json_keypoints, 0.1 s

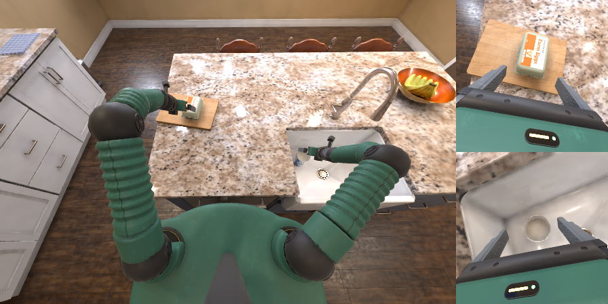R 564 -504 872, 53 -7 -84, -16 -99 -2, 110. L 712 237 1088, 58 -10 -81, -16 -99 0, 110. Base. Camera 99 0 1749, 46 0 -89, 0 -100 0
{"right": {"points": [500.7, -495.8, 973.5, 575.0, -440.3, 873.4, 554.0, -568.6, 871.1]}, "left": {"points": [642.2, 248.6, 1185.3, 701.2, 173.0, 1088.2, 722.4, 301.3, 1088.3]}, "base": [0.0, 0.0, 0.000]}

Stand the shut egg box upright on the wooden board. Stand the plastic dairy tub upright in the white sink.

{"right": {"points": [508.0, -500.5, 1001.8, 574.5, -446.3, 895.6, 552.3, -574.4, 896.0]}, "left": {"points": [642.0, 248.4, 1189.2, 700.8, 172.9, 1091.8, 722.1, 301.1, 1092.0]}, "base": [0.1, 0.1, 0.000]}
